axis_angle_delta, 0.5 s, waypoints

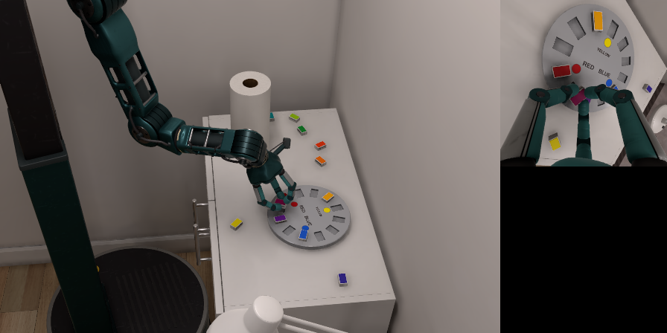R 419 -263 58, 36 -29 -89, -20 -95 22, 14, tips 0 -18 152, 9 5 148, -16 9 152. Base. Camera -79 -1288 1255, 27 67 -69, 93 -37 0

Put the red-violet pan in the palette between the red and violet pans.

position: 0.1 0.8 -0.4; rotation: -0.12 0.22 0.97 3.7; gripper: 0.0; thumb: 0.0 0.6 -0.2; index: 0.0 0.0 0.0; middle: 0.7 -0.4 -0.3
base: 0.1 0.0 -0.1
